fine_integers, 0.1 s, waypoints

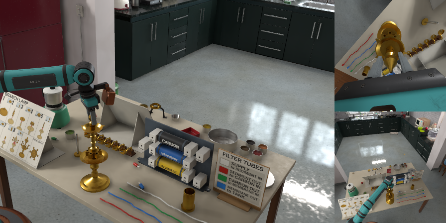R 555 -264 355, 11 -2 -99, 14 99 0, 43. Base. Camera -71 -1615 1173, 54 70 -46, 81 -59 5
55494,-26380,35543,2105,30266,-129,4280,0,0,0

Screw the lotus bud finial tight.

55501,-26322,35549,2155,31173,-31,4280,-1,44,-2
